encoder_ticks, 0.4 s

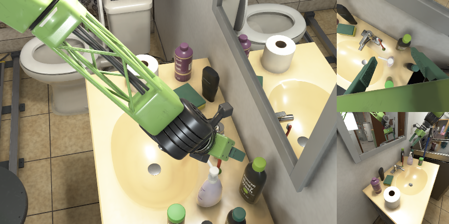R joints 13 46 87 51 40 -116, 1031 -109 1113, 40 41 -82, 86 -47 18, 90. Torso joints 763. Camera 958 -647 1906, -7 62 -78, 99 12 1
2200,2573,3032,2623,2499,730,90,763

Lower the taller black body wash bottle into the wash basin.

2226,2609,2996,2716,2512,818,90,763
